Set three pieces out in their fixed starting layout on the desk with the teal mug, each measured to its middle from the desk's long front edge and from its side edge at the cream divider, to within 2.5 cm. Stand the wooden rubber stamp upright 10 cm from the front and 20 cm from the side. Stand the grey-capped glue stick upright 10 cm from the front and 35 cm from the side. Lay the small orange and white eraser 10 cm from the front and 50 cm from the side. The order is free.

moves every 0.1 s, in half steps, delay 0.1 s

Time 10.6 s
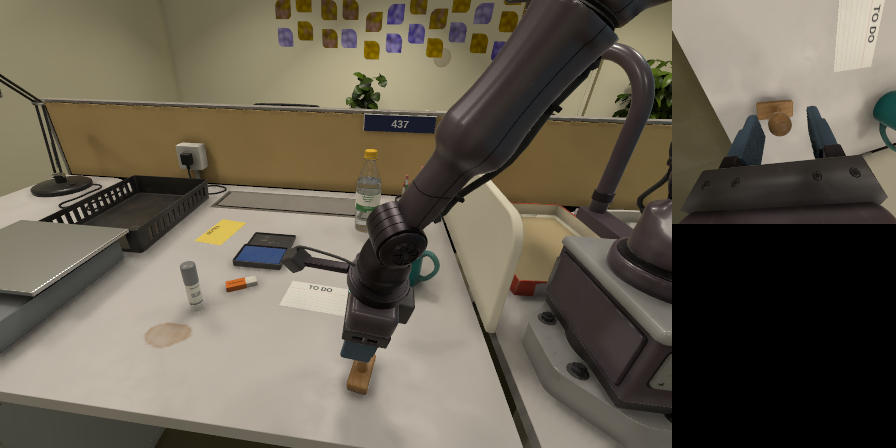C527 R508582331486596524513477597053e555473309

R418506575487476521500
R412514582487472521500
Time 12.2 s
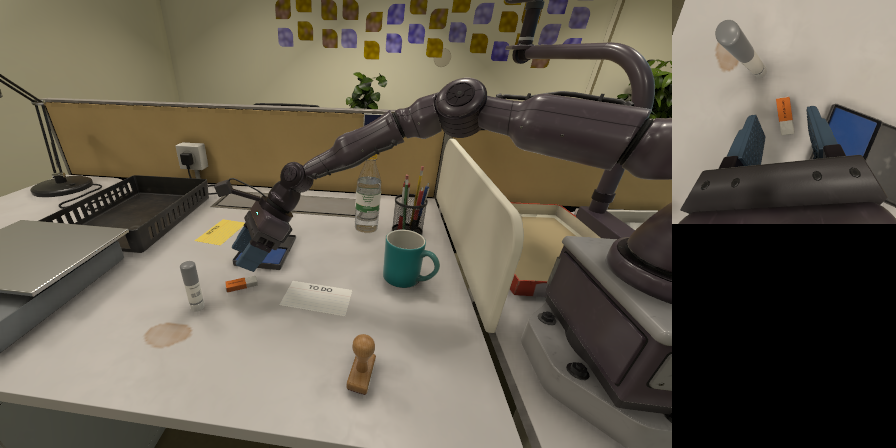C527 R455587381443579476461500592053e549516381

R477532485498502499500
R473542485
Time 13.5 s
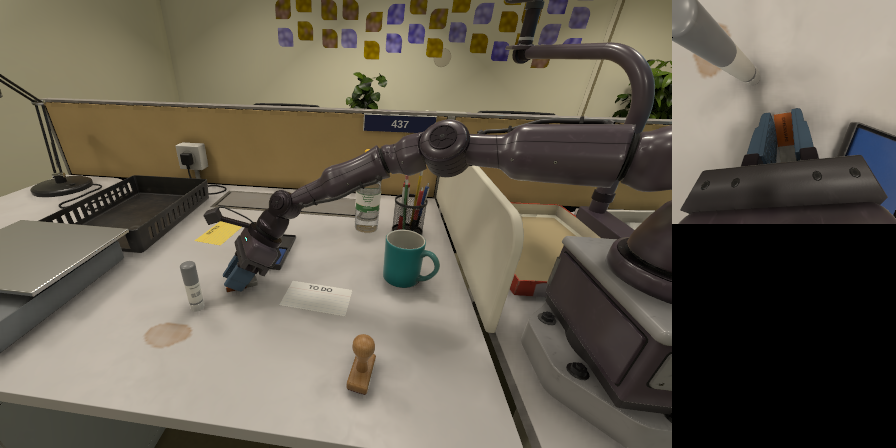C527 R449600378443579477462500592021e543530374

hold
R500480492500500500490
R501460482500502500490
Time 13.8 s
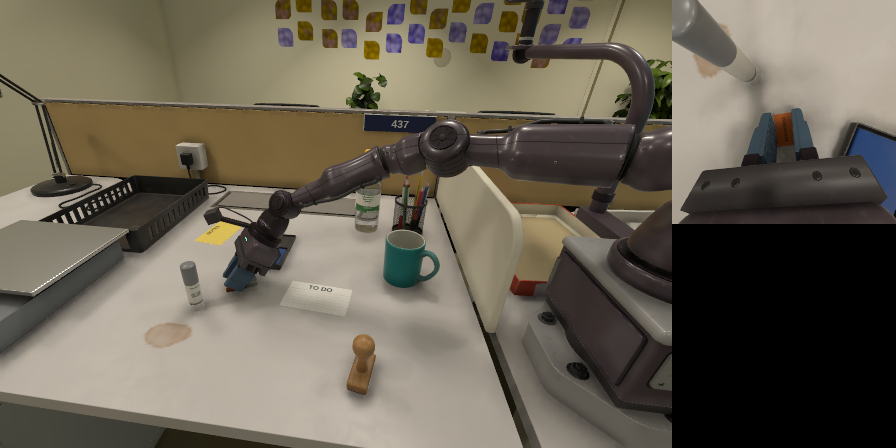C527 R449600378443579477462500592021e543530373

R512458462500510500490
R526472437500516500500
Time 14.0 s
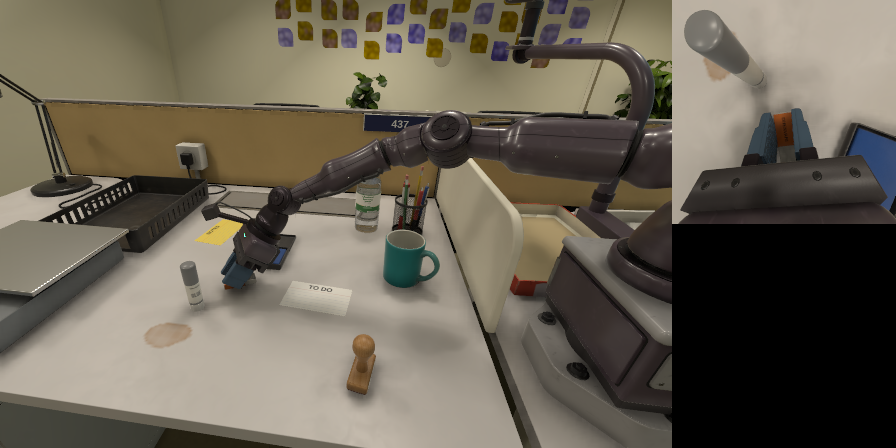C527 R449596376443579477462500593021e543525374

R517484417500524500500
R496490405498530499500
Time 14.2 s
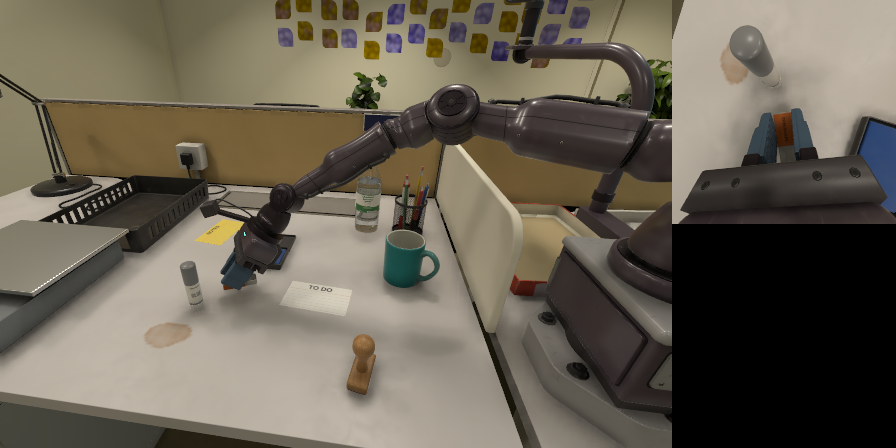C527 R452592370442579481468500595021e544515374

R471494403501534498500
R452492412501536498500
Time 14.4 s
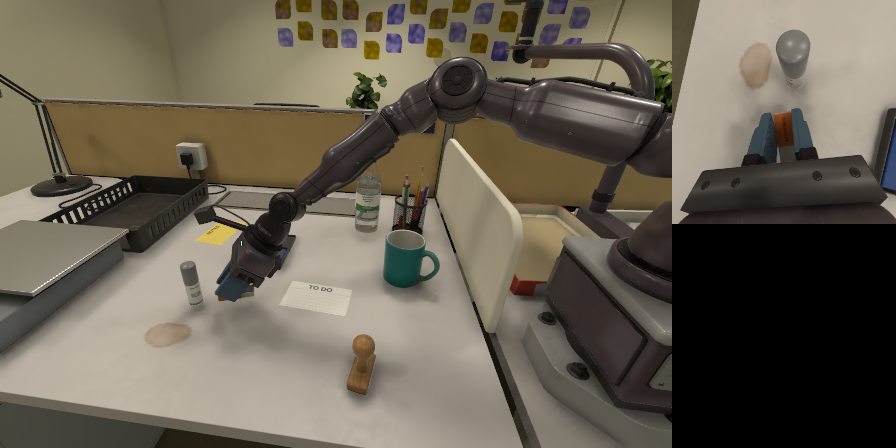C527 R451591359440579487479500598021e540508366

R432492429500532500500
R422498447499524502500
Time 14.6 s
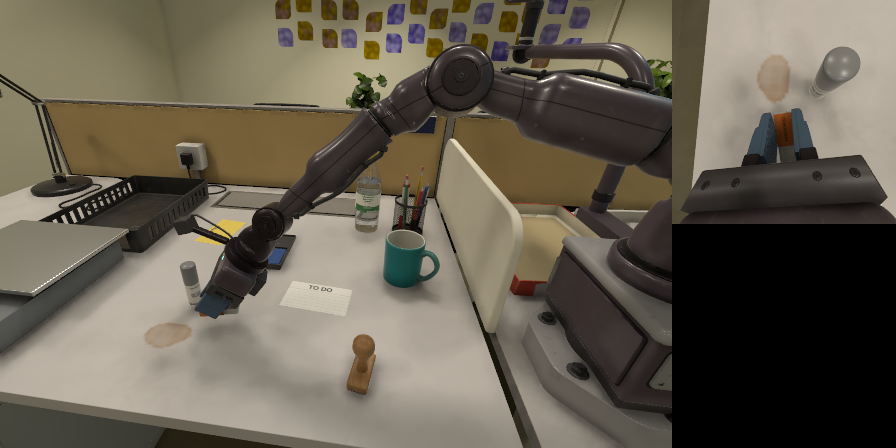C527 R446591350439579495492500600021e535506351

R438512456499514502500
R465524464
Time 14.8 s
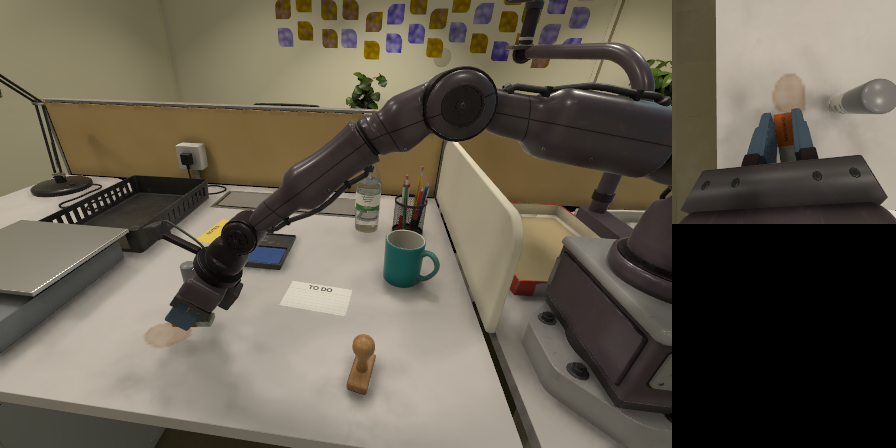C527 R438590344439579501502500600021e531512340

R486520479
hold
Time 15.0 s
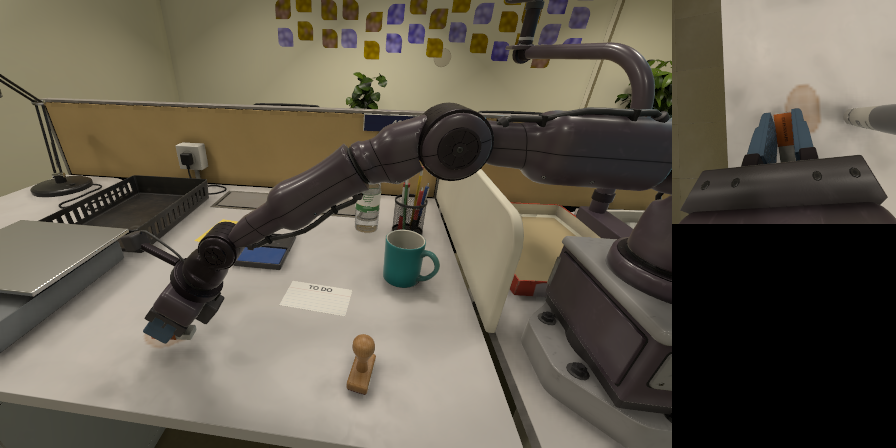C527 R433593340439579502504500600021e530520335

hold
hold
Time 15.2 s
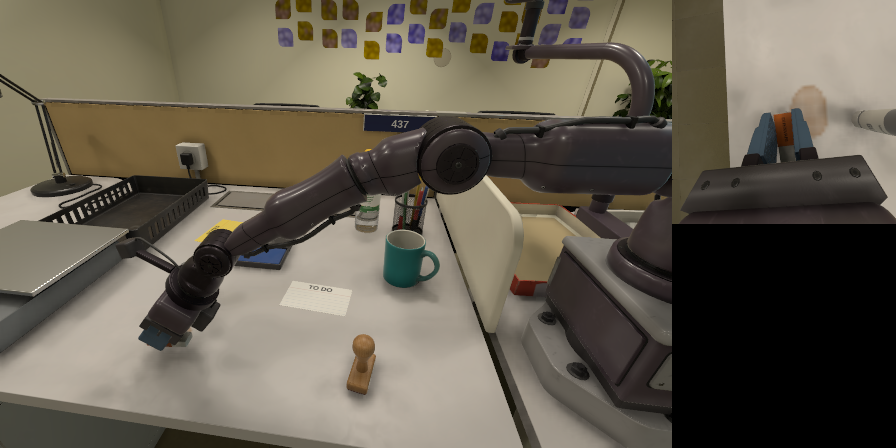C527 R433594339438579502504500600021e530522335

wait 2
R502516501
R501530502
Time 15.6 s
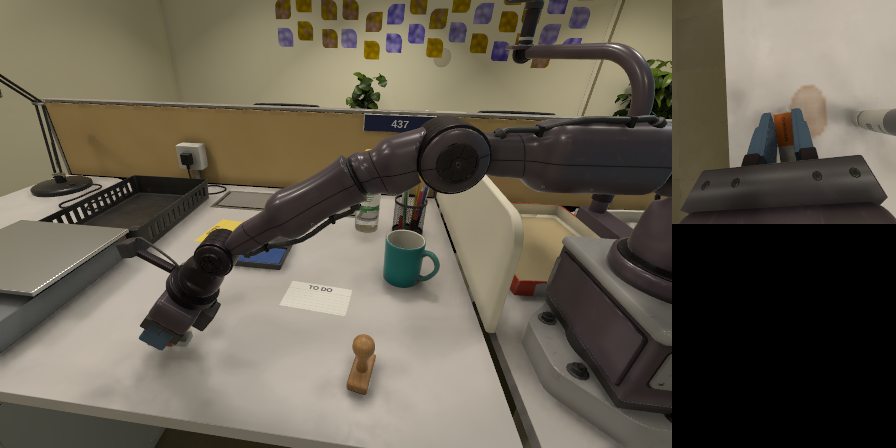C527 R433594339438579502504501600021e530521335

R501530502
R500522500
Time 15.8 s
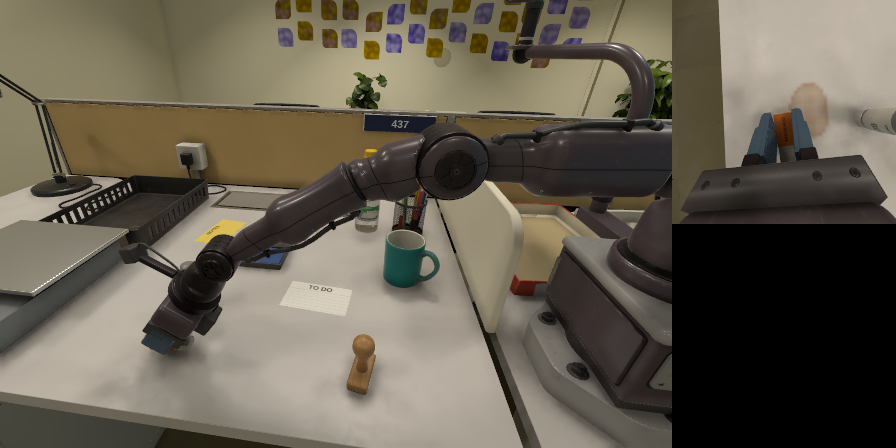C527 R433597339439579502504501600021e530524335

R500512500
R500506500500500500523
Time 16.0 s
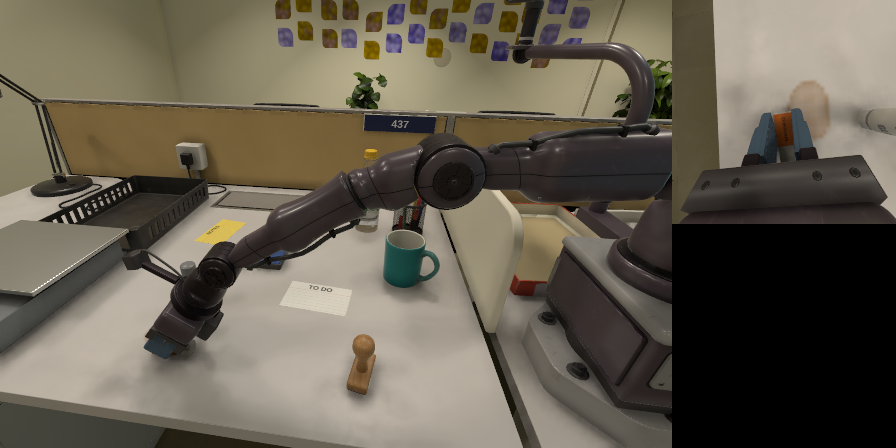C527 R433599339438579502504501600021e530527335

hold
hold
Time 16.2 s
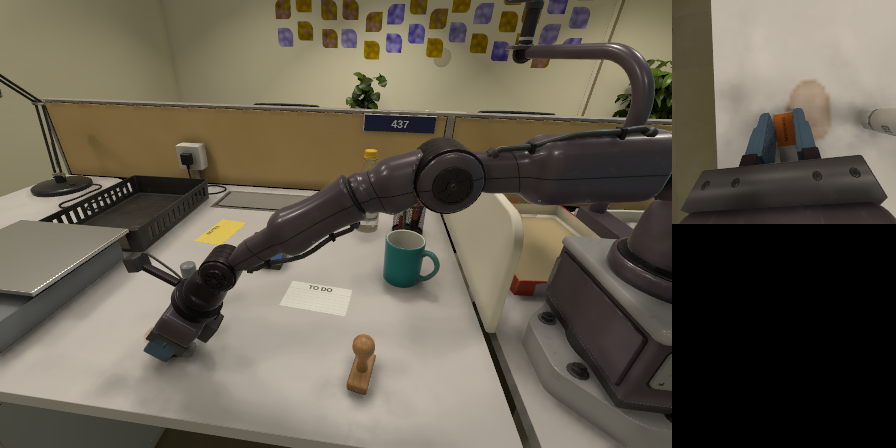C527 R433600339438579502504501600034e530527335

hold
hold
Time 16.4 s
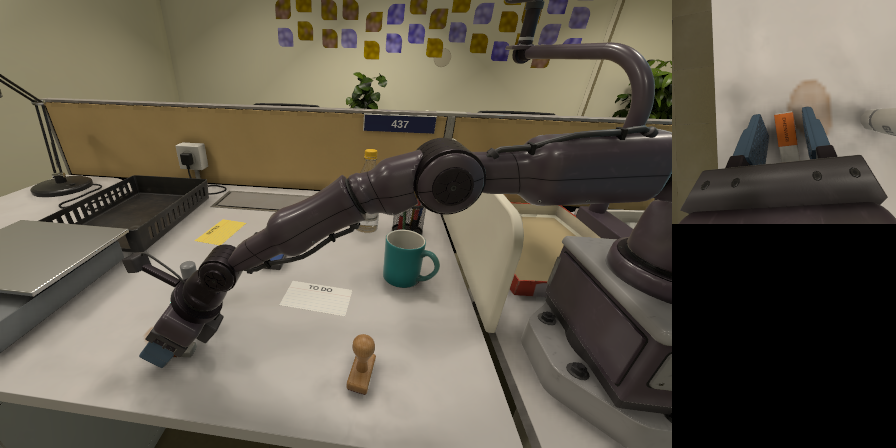C527 R433600339438579502504501600044e530527335

hold
R502482501
R505460504502502501505
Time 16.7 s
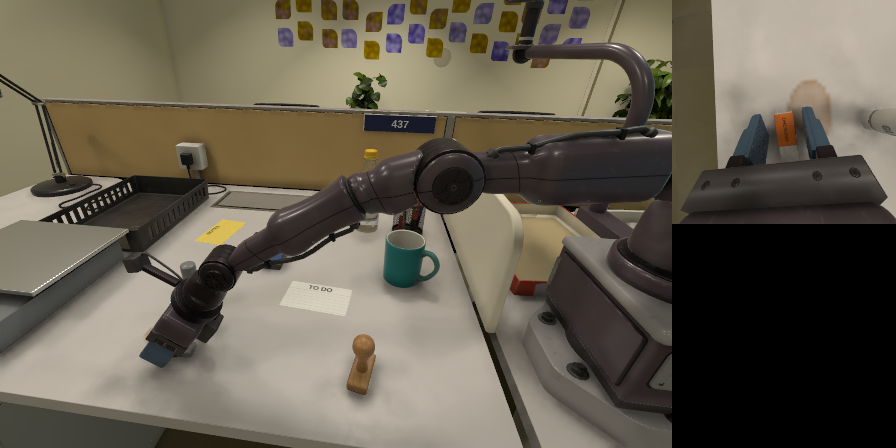C527 R433600339439579502504501600044e530527335

R517438513501504502500
R536430526499506502506
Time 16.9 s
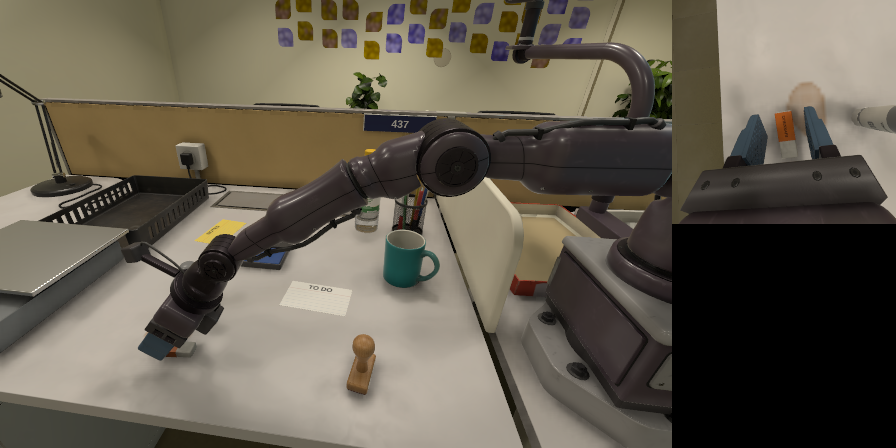C527 R434594340438578503505500600048e530522335

R547428539499508504500
R547434550501510504500
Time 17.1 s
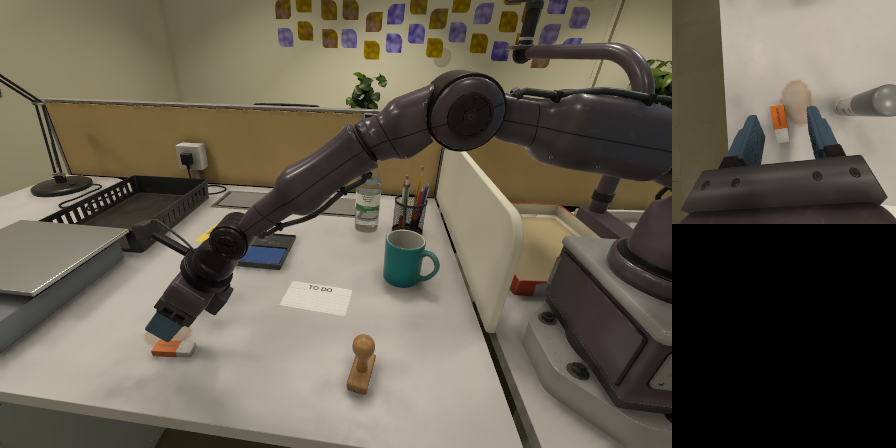C527 R439586343437578504507500600054e531510336

R528444565501512504500
R504454576501514504500
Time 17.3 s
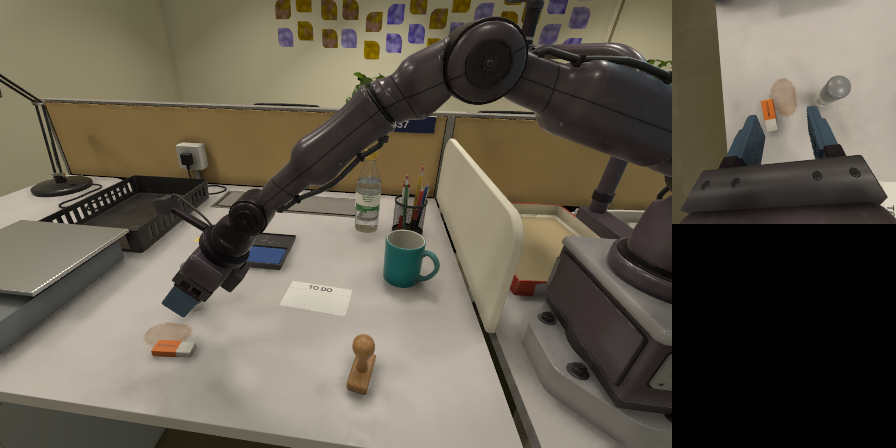C527 R444580349436577507511500599054e534500338

R489468572501512504500
R484480558501508504500
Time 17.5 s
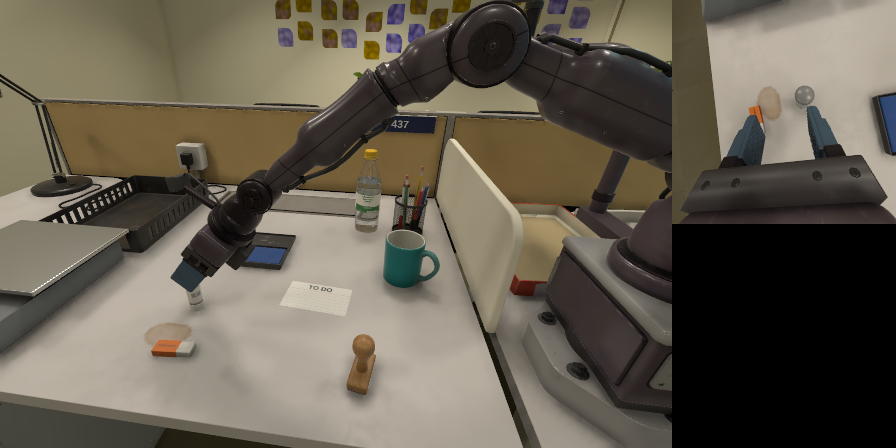C527 R443575357435575511516500599054e536496341

R490492533
R496498511
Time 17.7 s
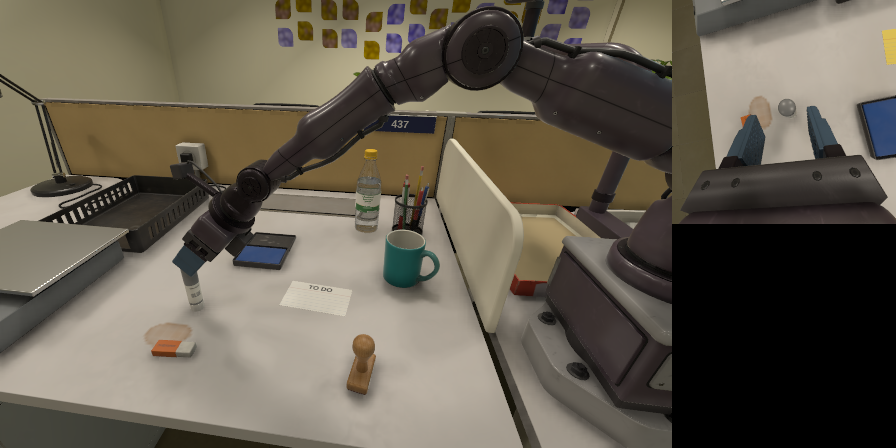C527 R442573363434574512519500598054e536497344

hold
hold
